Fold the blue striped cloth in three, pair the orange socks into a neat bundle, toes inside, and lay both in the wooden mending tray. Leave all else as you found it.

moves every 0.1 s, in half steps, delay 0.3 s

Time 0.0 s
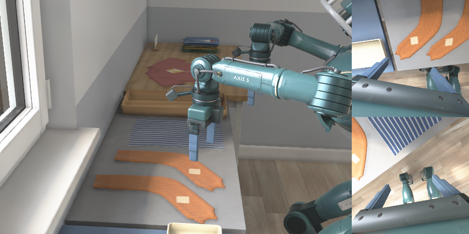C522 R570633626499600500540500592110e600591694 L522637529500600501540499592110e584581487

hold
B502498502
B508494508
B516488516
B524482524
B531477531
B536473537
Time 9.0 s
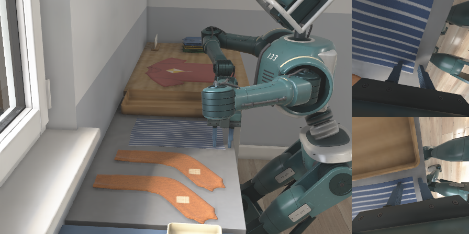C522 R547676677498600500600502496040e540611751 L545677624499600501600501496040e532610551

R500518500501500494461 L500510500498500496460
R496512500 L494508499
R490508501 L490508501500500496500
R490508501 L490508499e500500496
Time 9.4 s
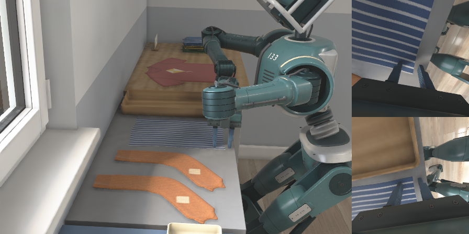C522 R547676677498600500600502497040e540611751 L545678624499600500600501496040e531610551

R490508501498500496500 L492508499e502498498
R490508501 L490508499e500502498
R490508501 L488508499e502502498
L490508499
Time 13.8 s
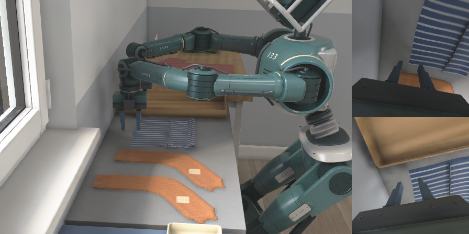C522 R468662680501600500600499497041e528606724 L466664627500600500600500497040e522606577

R506526501 L504526502
R512548501500502500500 L508550505500502500500
R512554503 L508554503
R512548501500502500500 L508546501500502500500
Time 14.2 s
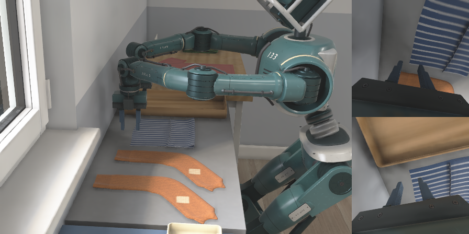C522 R468663679500600500600500497041e528607725 L466665627500600500600500497040e522607577

R506538501 L504538500
R502532500 L502534502
R500520500 L502520502
hold
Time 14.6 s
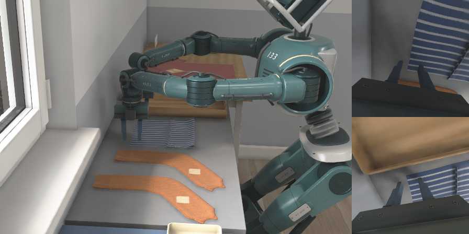C522 R470674680500600500600500495041e528612727 L468676628500600500600500495040e522612576

hold
R506512501500500500460 L506514501502500498460
R512508499 L512510499
R514506499 L514508499
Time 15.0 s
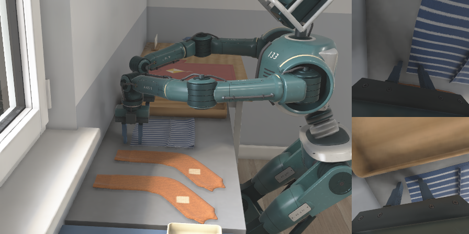C522 R470675680500600500600500495041e528612726 L468677628500600500600500495040e522613577

R512506499 L510508499500500502500
R512506499 L510508499e501492490
R510508501 L512508499
R508508501
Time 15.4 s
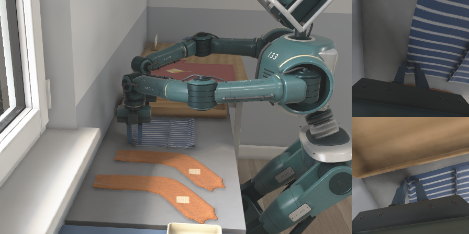C522 R473675680500600500600500495015e529612729 L470677628501600500600499495014e522613574

hold
hold
hold
hold
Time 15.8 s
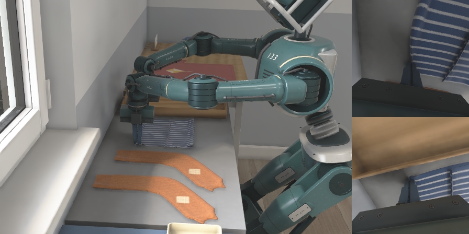C522 R475675680500600500600500495003e530612730 L472677628500600500600500495002e522611573

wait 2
R510482501502500502500 L510482499500500502500
R520456500501500506500 L520456498499500508500
R532434497501500514500 L532434497501500514500
R549430497500500516500 L549430497502500516500
R563442496500500518500 L561440496502500518500
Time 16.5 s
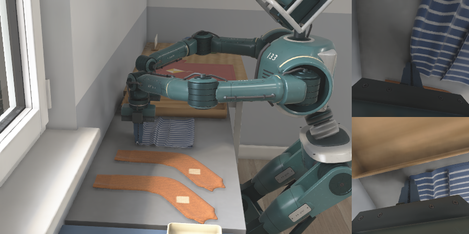C522 R477671680497600500600503495002e531610733 L474673628497600500600503495002e523609570

R573456496500500520500e529462547 L571454497500500520500e526464448
R579474496502500522500 L579472496500500522500e525472456
R583490497502500522500 L583492497500500522500e522484462
R581514494502500520500 L581514496502500522500e519494470
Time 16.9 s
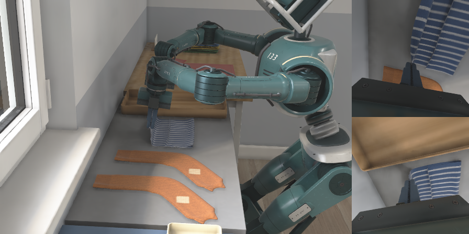C522 R490658679482598501598518495003e536601744 L487660627483598501598517495002e528600558

R579530494500500518500 L579530496502498520500e512506479
R573544496500500516500 L571546497500498516500
R563552496500500516500 L562554498501500514500
R544552499501500510500 L544552501501500512500
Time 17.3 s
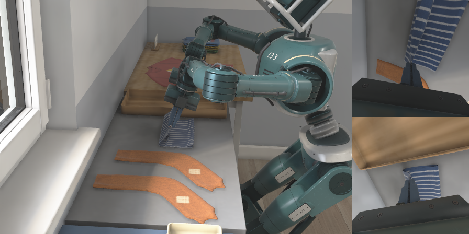C522 R508660678466594502594534495002e541600750 L506662626466594502594534496002e533599551

R528546499501500506500 L526544499
R512526499 L512526499500500502500
R504508498
hold
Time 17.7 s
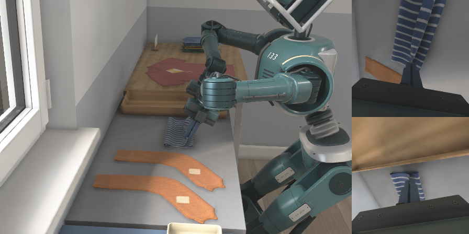C522 R518671678458591502591542495002e540606750 L516673625458591503591542496002e531605551

hold
hold
R508502501500500482534 L508504499498500482534
R520506500498500464500 L520506498498502464500
R530506497496500457500 L532506499499502456500
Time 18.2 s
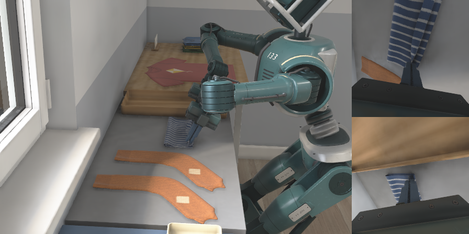C522 R519672677458591502591542496002e539606749 L516674625458591503591542496002e531606551

R541506496496500457500 L540506498499500456500
R542494498498500464500 L542496498498500464500
R538478498499498472500 L538478498499500474500
R513450491499492486500 L525450491499498486500e509472489
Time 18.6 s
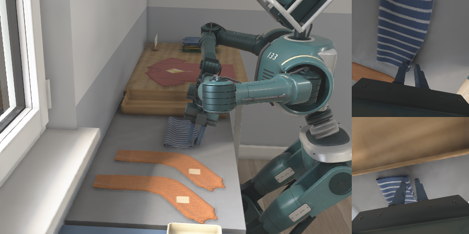C522 R525673677486599500599514495033e540607750 L523675625488599501599512495030e532606551

R484432482500480498500 L508432481501492494500e518460480
R449448465501456506500 L498448462500484498500
R419476447503434510500 L492476443500476500500
R404492438505424511500 L491492435500470500500
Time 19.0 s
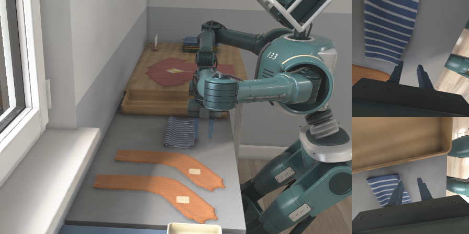C522 R528664675499600500600501503036e539602749 L528665623500600501600500498036e534601548

R404498438505424511500e467496430 L492496439498470500500
R402500437507424513500e470494422 L493498449498472500500
R398500435509426513500 L494498459500472500500
R394498435509428513500 L495500469500472500500
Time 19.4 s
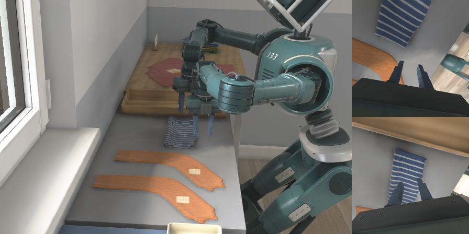C522 R509660662492600500584507554036e532601735 L527662610500600501598500519036e543601537

R396498435511430513500 L496500479498474500500
R400500435511432511500 L498500484498476500500
R406500440511438511500 L497500486500476500500
R421500451511450511500 L499500490500480500500
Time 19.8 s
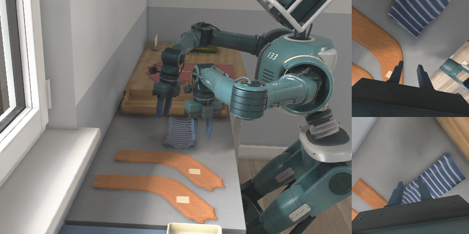C522 R487659648483599501542507590036e527601716 L526661603500600500592500539036e549602531

R443500466509464509500 L499500494500486500500
R470500483504480504500 L500500496
R488500495
R496500500500500502500
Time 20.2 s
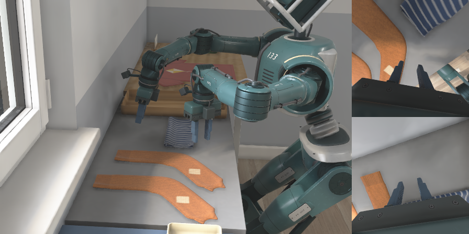C522 R470659637477597501505500600036e526603698 L525661601500600500585500552036e551602530

hold
hold
B500502500
B500506500
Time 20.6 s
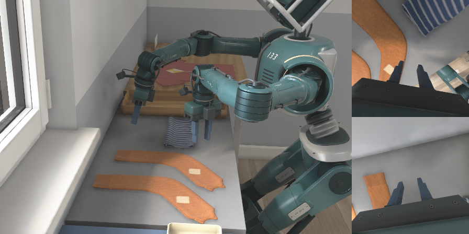C522 R469659636476597500502500600036e526604696 L525661600500600500585500552036e551602530

B500510500
B500514500
B500518499
B500521499
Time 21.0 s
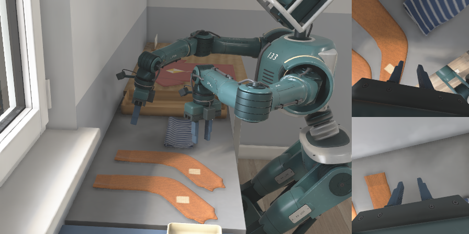C522 R468659634476597500502500600036e526604694 L525661598500600500585500552036e551602527

B501524500
B501527500
B500530499
L500500500 B500532499
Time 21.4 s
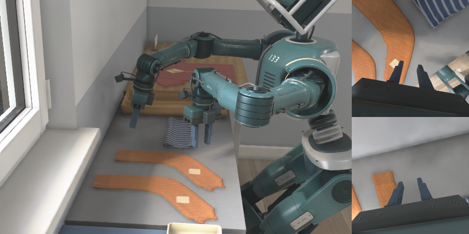C522 R468659625476597500502500600036e526604685 L525661589500600500585500552036e550602518

B501534500
B501535500
B501536499
B500537499
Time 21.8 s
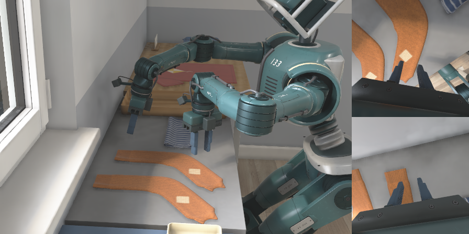C522 R467659611476597500503500600036e525604671 L524661575500600500585500552036e549602504

B500538499
B501537500
B501537500
B501536499
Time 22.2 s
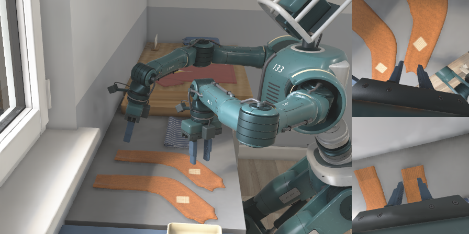C522 R466659595476597501503500600036e524604655 L523661559500600500585500552036e548602488

B501534499
B500532500
B500530500
B501527499
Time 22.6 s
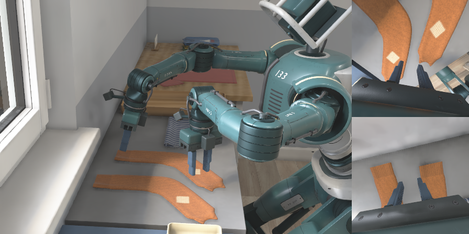C522 R465659579476597501503500600036e523604639 L521661543500600500586500552036e546602472

B501524499
B500521500
R502500500 B500518500
B500514500
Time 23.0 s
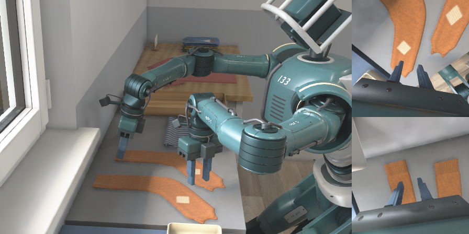C522 R464659567476597501503500600036e522604627 L520661531500600500586500552036e545602460

B500510500
B500507500
hold
hold
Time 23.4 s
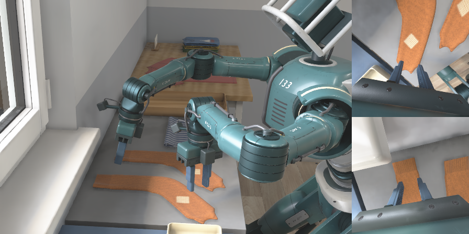C522 R464659561476597501503500600036e522604621 L520661525500600500586500552036e545602454

hold
hold
hold
R494528497 L500528498
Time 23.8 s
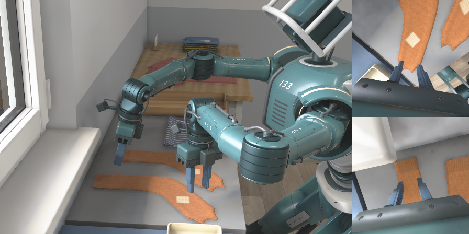C522 R464659560476597501503500600036e522604620 L520661524500600500586500552036e545602453

R486556495500498500500 L502554498500498500500
R487562493 L502560498
R490552497 L500550498500498500500
R494542497 L500542498
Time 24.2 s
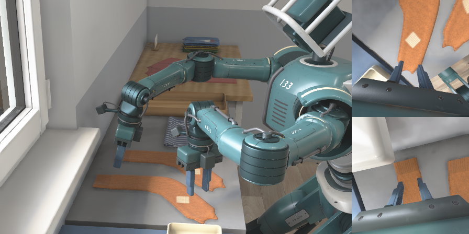C522 R462665560476597500503500600036e522607618 L520667524500600500585500552036e545605453

R496534500 L500536500
R500520500 L500520500
hold
R500508500
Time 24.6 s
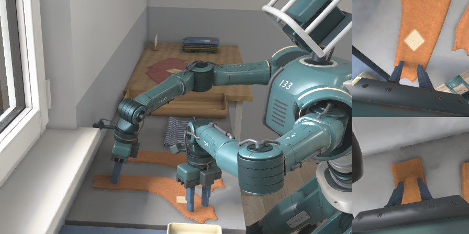C522 R460675559476597500502500600036e522613615 L520677523500600500585500553036e544609453

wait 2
R500508500500498500490 L500506500500500500490
R500506500500498500490 L500506500500500500490
R500506502502500498490 L500506500500500500490
R500506502502502498490 L500506498500500500490
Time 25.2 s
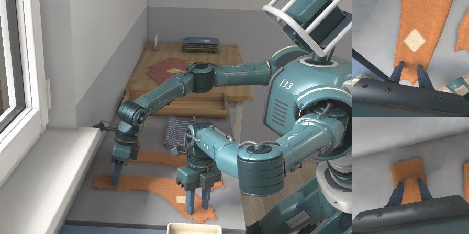C522 R460675559476597500502500600031e522613616 L520677523500600500585500553036e544609453

R500506500500500500490 L500506498500500500490
R500506500500500500492 L498506500498500500491
R500506500500500500494 L500506500498500500492
L500506498500498500495
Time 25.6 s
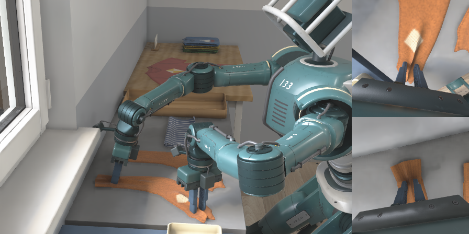C522 R460675559476597500502500600012e522613615 L521677524500600501585500553017e544609453

hold
hold
hold
hold
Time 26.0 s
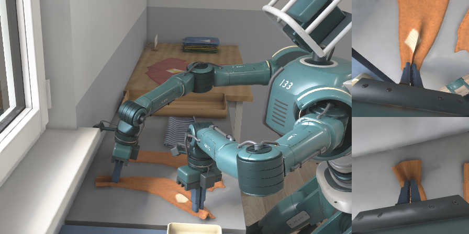C522 R460675559475597500502500600005e522613616 L520677524499600500585500553004e544609453

R505480509 L505480507496500496490
R508452517 L510450515493500493500e478470522
R511422529 L515420530489502493500
R518410540 L520406540487502493500
R520416560 L520416560489500493500
R522432583500502498500 L520432580491500491500
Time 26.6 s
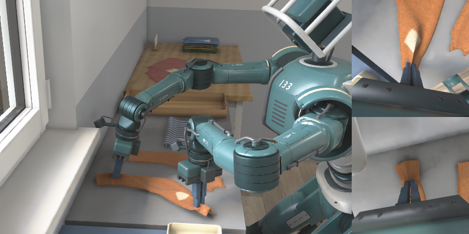C522 R462668561476597501502500600005e521607622 L522670526502600496585500553004e540603457

R520452599 L518452596491502491500
R519468605500502498500 L517466604492502495500e444464615
R519478609 L519478609494502495500e454470618
R519484611500502500500 L517486606496502496500e466480617
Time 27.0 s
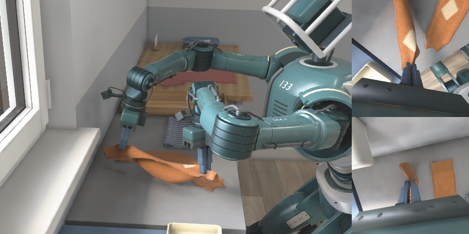C522 R466651576475597500503500600005e523598641 L526653541508599487585500553004e527594476

R519494611 L515494606496504496500
R517504604500502498500 L514502600496502496500
R512526578 L510526575496502496500
R507550545 L503550545496502498500
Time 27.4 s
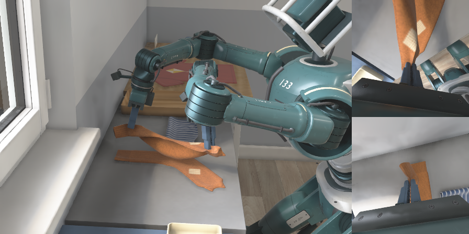C522 R471646600475597501504500600005e530596663 L530648564511598482586500551004e519589502

R498562504502502500500 L496564504
R491562475 L491564475500500500500
R488558461 L488558461
R488552459 L486552456e498520460
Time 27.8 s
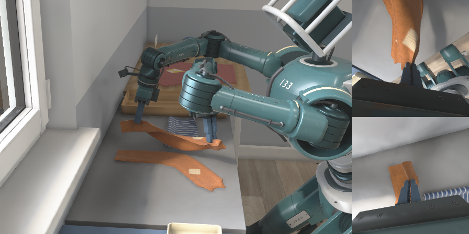C522 R473654615476597501505500600005e534601671 L531655578513597478587500550004e516594515

R492544463500500500500 L490546463504500502500e500516460
R497540470 L495540471506500505500e502514466
R500538478 L500538478508500505500
R501532486 L502534484510500505500
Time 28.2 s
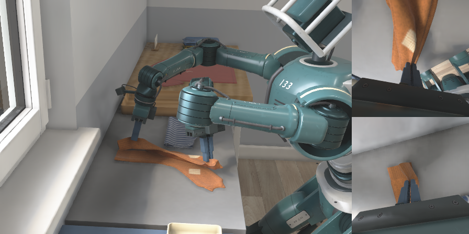C522 R470666606476597501505500600005e529606663 L529668570513597478587500550004e516600507

R503520492 L501520492508498505500
hold
L500500500500500500500
hold
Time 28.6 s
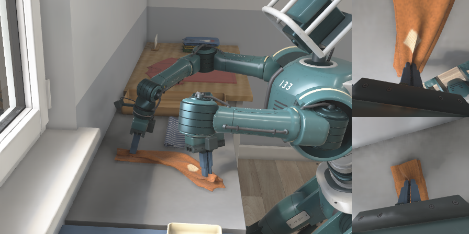C522 R470674602476597502505500600005e528610661 L529676565509598485587500550004e516603501

R500500500500500500540 L500500500502500500540
R500498500500500500540 L500504500510500505540
R500498500500500500540 L500506500517500510540
R500498500500500500534 L498504500513500507532
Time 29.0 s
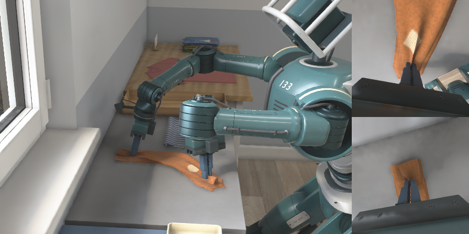C522 R470674602476597501505500600005e528610661 L529676565508599486586500550007e516603500

R500494500 L500496500
R500472500 L498474498
R502450498498506500500 L495450487
R517448488494522497500 L482440456502500502500
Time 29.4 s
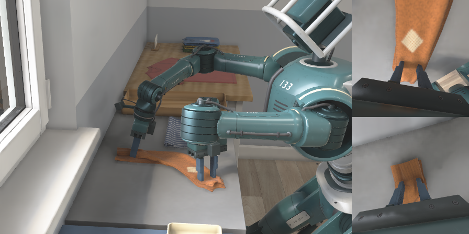C522 R470673602476597501505500600041e528610661 L529676565504600494587500550042e517603496

R532460479492538497500e499474494 L470444424
R539472472490546497500e499478494 L461454407502500502500e546476402
R543478470488552495500 L460460401e555484401
R548484469488560495500 L460464399502500502500e562494406
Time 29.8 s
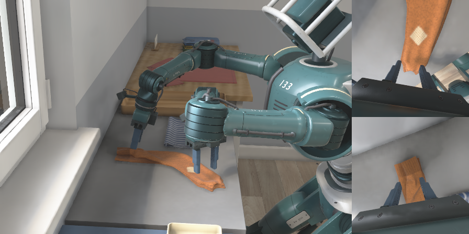C522 R474663599477597501521503598048e528604661 L525664556503600495586500550047e522598484

R554488463488566495500 L460468401e563500418
R558490460488572495500 L465474412e557504432
R563492458488578495500 L470478424500500502500e550504449
R563496458488578495500 L476484439
